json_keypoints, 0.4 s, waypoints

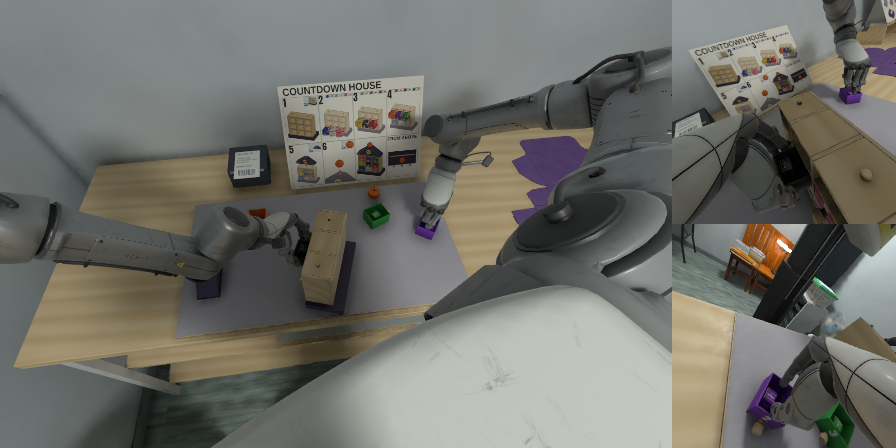R 388 -534 60, 2 1 -100, -51 86 0, 14, tips 15 29 134, 16 72 136, 7 47 73, -11 45 65. L 470 -177 114, -31 -21 -93, -69 72 7, 45, tips 13 -20 134, 26 -80 135, 7 -81 135, -12 -46 60. Base. Head -33 55. Camera 116 -43 758, 47 -31 -82, -55 -84 0
{"right": {"points": [386.0, -535.9, 180.4, 397.2, -549.2, 60.5, 379.6, -519.8, 60.5], "thumb": [15.0, 29.2, 134.1], "index": [16.4, 72.0, 135.9], "middle": [7.1, 47.3, 73.1], "ring": [-10.8, 45.0, 65.1]}, "left": {"points": [507.2, -152.1, 224.8, 447.6, -153.8, 115.8, 492.1, -200.6, 111.4], "thumb": [13.5, -19.6, 134.1], "index": [25.9, -80.3, 135.4], "middle": [7.0, -80.9, 135.4], "ring": [-11.6, -46.4, 59.9]}, "base": [0.0, 0.0, 0.000], "head": [-0.582, 0.962]}

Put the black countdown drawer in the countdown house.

{"right": {"points": [386.0, -535.9, 180.4, 397.4, -549.5, 60.5, 379.5, -519.5, 60.4], "thumb": [15.4, 28.4, 134.3], "index": [16.1, 72.6, 135.7], "middle": [6.9, 47.4, 72.4], "ring": [-10.8, 44.9, 65.2]}, "left": {"points": [504.5, -153.2, 226.9, 449.8, -159.6, 117.4, 484.3, -195.9, 113.8], "thumb": [14.5, -43.6, 129.0], "index": [24.7, -69.2, 133.4], "middle": [6.0, -68.8, 132.3], "ring": [-11.6, -46.4, 59.8]}, "base": [-0.1, -0.1, 0.000]}
